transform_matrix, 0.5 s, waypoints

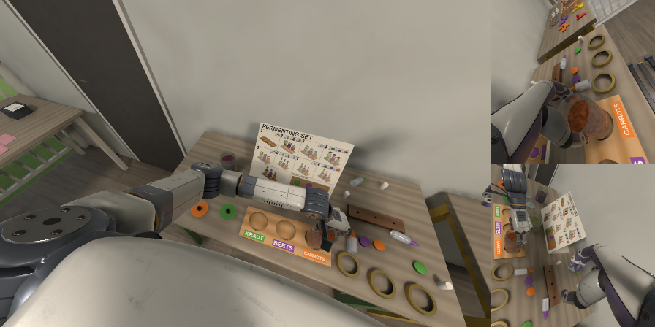R 441 -460 427, 0 0 -100, 64 77 0, 44, tips 15 17 124, 24 76 125, 6 77 125, -10 40 66, -21 39 60. L 383 -192 147, 0 0 -100, -30 96 0, 72, tips 15 -4 124, 23 -91 126, 6 -91 125, -10 -43 56, -22 -42 51. Base. Head 20 52. Camera 121 25 768, 57 21 -79, 35 -94 0
right matrix: -0.767 0.642 -0.001 0.441 0.642 0.767 -0.001 -0.460 0.000 -0.002 -1.000 0.427; gripper: 0.044; thumb: 0.015 0.017 0.124; index: 0.024 0.076 0.125; middle: 0.006 0.077 0.125; ring: -0.010 0.040 0.066; little: -0.021 0.039 0.060
left matrix: -0.955 -0.295 0.003 0.383 -0.295 0.955 -0.002 -0.192 -0.002 -0.003 -1.000 0.147; gripper: 0.072; thumb: 0.015 -0.004 0.124; index: 0.023 -0.091 0.126; middle: 0.006 -0.091 0.125; ring: -0.010 -0.043 0.056; little: -0.022 -0.042 0.051
base: 0.000 0.000 0.000
head: 0.353 0.913

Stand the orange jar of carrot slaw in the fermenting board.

right matrix: -0.767 0.642 0.000 0.440 0.642 0.767 -0.002 -0.460 -0.001 -0.001 -1.000 0.427; gripper: 0.045; index: 0.024 0.077 0.125; ring: -0.010 0.040 0.067
left matrix: -0.955 -0.296 0.003 0.381 -0.296 0.955 -0.003 -0.191 -0.002 -0.004 -1.000 0.121; gripper: 0.058; thumb: 0.018 -0.046 0.117; index: 0.022 -0.069 0.125; middle: 0.006 -0.071 0.122; little: -0.021 -0.042 0.051
